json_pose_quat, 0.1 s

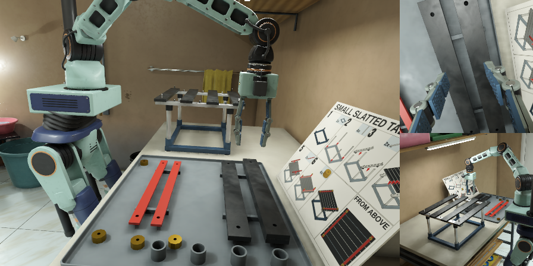R 605 -212 158, -1 1 -100, 100 -1 -1, 58. Base. Camera 474 -890 362, -2 96 -28, 100 4 5
{"arm": {"position": [0.605, -0.212, 0.158], "rotation": [0.005, -0.711, -0.703, -0.001], "gripper": 0.058}, "base": [0.000, 0.000, 0.000]}

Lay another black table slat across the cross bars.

{"arm": {"position": [0.623, -0.250, 0.139], "rotation": [-0.001, -0.711, -0.703, -0.001]}}
